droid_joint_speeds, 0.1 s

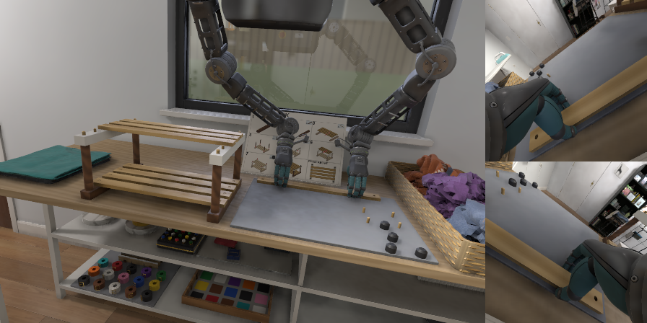R joints -26 -4 -83 52 -71 -70 119, -58 93 23, 1 1 -100, 100 0 1, 39, tips 15 17 125, 21 71 125, 4 70 125, -12 70 122. L joints -6 52 -113 81 -66 -71 152, -56 343 24, 1 0 -100, -100 1 -1, 38, tips 15 -18 124, 21 -71 126, 4 -71 125, -13 -71 121. Torso joints 709. Base. Camera 988 116 426, -94 -17 -31, -21 98 8

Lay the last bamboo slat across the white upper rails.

[0.00, 0.00, 0.00, 0.00, 0.00, 0.00, 0.00, 0.76, 0.000, 0.000, 0.000, 0.000, 0.000, 0.000, 0.000, -0.020, 0.000, 0.000, 0.000, 0.000, 0.00, 0.00, 0.00, 0.00, 0.00, 0.00, 0.00, 0.78, 0.000, -0.090, -0.011, 0.000, 0.044, 0.000, 0.000, 0.020, 0.000, 0.000, 0.000, 0.000, 0.000, 0.000, 0.000, 0.00]
